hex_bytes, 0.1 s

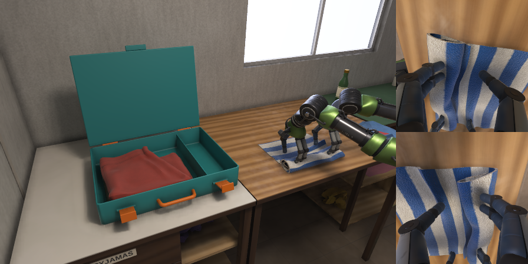R 534 581 975, 1 100 -3, 40 -3 -92, 64, tips 0 -41 145, 12 41 147, -12 40 147. L 377 580 911, 2 100 -3, -40 4 92, 63, tips 0 41 146, 12 -40 147, -12 -40 147. Base. Camera 620, 0 46 89, 100 1 0

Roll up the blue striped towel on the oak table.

80583C7EF8707F77FF7CD8008008008008008008008008008057B97F17918027FE7D7800800800800800800800800800800800800
